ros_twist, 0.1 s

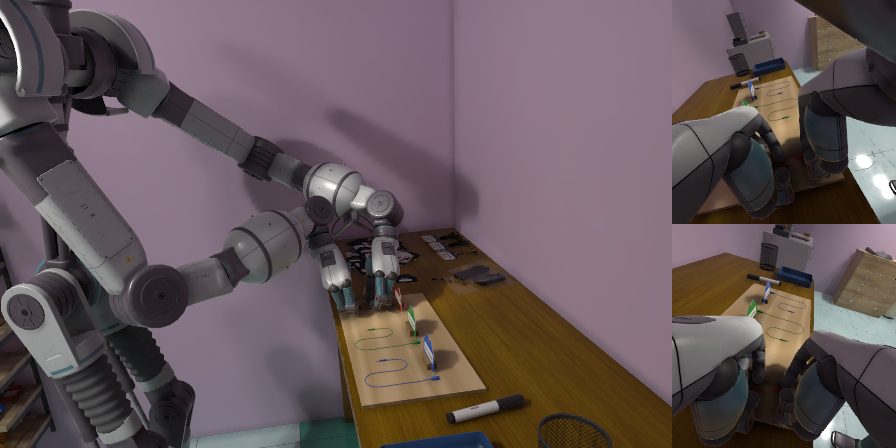R 562 83 8, 27 11 -96, 5 -99 -10, 0, tips 24 47 133, 28 66 135, 9 55 81. L 608 101 8, -29 -10 -95, -29 96 -1, 3, tips 24 -42 133, 27 -75 135, 8 -55 93. Base. Camera 622 -949 535, -8 96 -28, 99 6 -8

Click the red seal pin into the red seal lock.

right_twist: {linear: {x: 0.000, y: 0.000, z: 0.000}, angular: {x: 0.00, y: 0.00, z: 0.00}}
right_gripper: {position: 0.000}
right_thumb: {thumb_x: 0.000, thumb_y: 0.000, thumb_z: 0.000}
right_index: {index_x: 0.000, index_y: 0.000, index_z: 0.000}
right_middle: {middle_x: 0.000, middle_y: 0.000, middle_z: 0.000}
left_twist: {linear: {x: -0.004, y: 0.002, z: -0.015}, angular: {x: 0.00, y: 0.00, z: 0.00}}
left_gripper: {position: 0.002}
left_thumb: {thumb_x: 0.000, thumb_y: 0.000, thumb_z: 0.000}
left_index: {index_x: 0.000, index_y: 0.000, index_z: 0.000}
left_middle: {middle_x: 0.000, middle_y: 0.000, middle_z: 0.000}
cmd_vel: {linear: {x: 0.000, y: 0.000}, angular: {z: 0.00}}
